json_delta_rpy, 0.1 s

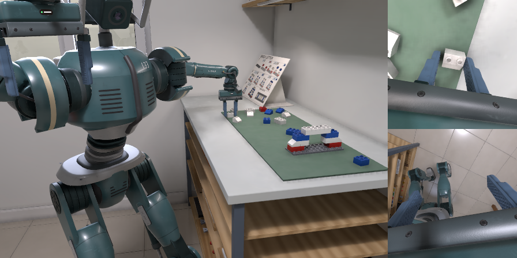R 315 -273 1194, 0 0 -100, 0 -100 0, 110. L -74 713 863, 1 -2 -100, -63 -78 1, 40. Base. Camera 827 -465 1266, -67 68 -31, 72 69 -4

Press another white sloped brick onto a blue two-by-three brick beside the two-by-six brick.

{"left": {"grip": 0.00}}
